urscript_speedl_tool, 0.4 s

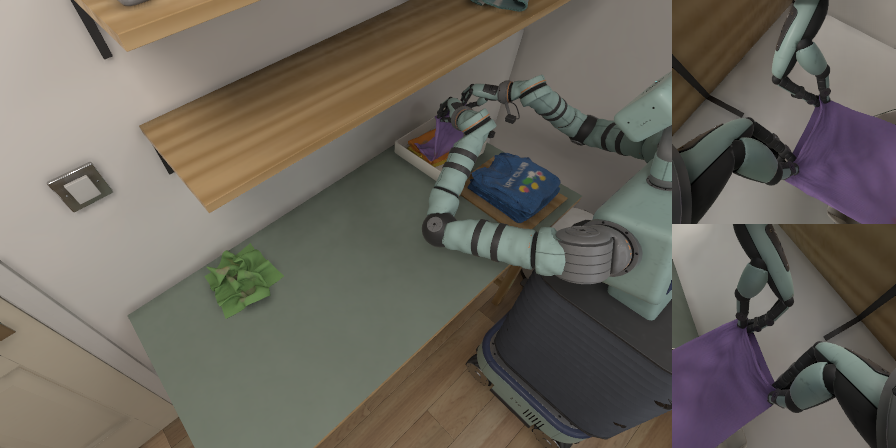R 354 740 1047, -41 81 42, -79 -54 28, 0, tips 12 28 105, 14 40 105, 3 39 106. L 277 739 986, -31 81 49, 3 53 -85, 0, tips 13 -33 104, 17 -45 105, 3 -42 106. Base. Camera 1720, -5 78 62, 100 7 0

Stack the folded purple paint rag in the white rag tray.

speedl(in_tool([0.030, -0.063, 0.013, 0.14, 0.06, 0.01]), a=5) # right
rq_move(254) # right
set_thumb([0.000, 0.000, 0.000]) # right
set_index([0.000, 0.000, 0.000]) # right
set_middle([0.000, 0.000, 0.000]) # right
speedl(in_tool([0.036, 0.061, 0.015, -0.12, 0.09, -0.02]), a=5) # left
rq_move(255) # left
set_thumb([0.000, 0.000, 0.000]) # left
set_index([0.000, 0.000, 0.000]) # left
set_middle([0.000, 0.000, 0.000]) # left
set_base([0.000, 0.000, 0.000])
